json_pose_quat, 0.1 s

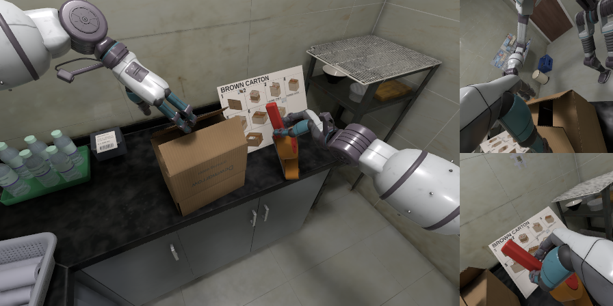R 760 -103 218, 26 80 -54, 95 -30 1, 16, tips 22 41 152, 31 76 155, 6 77 154. L 630 227 337, 28 -14 -95, 39 92 -2, 119, tips 22 14 151, 30 -130 153, 6 -131 154. Base. Head 6 46. Camera 161 8 703, 69 7 -72, 10 -100 0
{"right": {"position": [0.760, -0.103, 0.218], "rotation": [0.280, -0.706, -0.521, -0.390], "gripper": 0.016, "thumb": [0.022, 0.041, 0.152], "index": [0.031, 0.076, 0.155], "middle": [0.006, 0.077, 0.154]}, "left": {"position": [0.630, 0.227, 0.337], "rotation": [0.152, 0.197, 0.968, -0.042], "gripper": 0.119, "thumb": [0.022, 0.014, 0.151], "index": [0.030, -0.130, 0.153], "middle": [0.006, -0.131, 0.154]}, "base": [0.000, 0.000, 0.000], "head": [0.099, 0.799]}

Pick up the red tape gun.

{"right": {"position": [0.759, -0.103, 0.238], "rotation": [0.273, -0.718, -0.458, -0.447], "gripper": 0.001, "thumb": [0.026, 0.071, 0.140], "index": [0.029, 0.053, 0.145], "middle": [0.006, 0.066, 0.149]}, "left": {"position": [0.630, 0.228, 0.338], "thumb": [0.021, 0.015, 0.152]}}
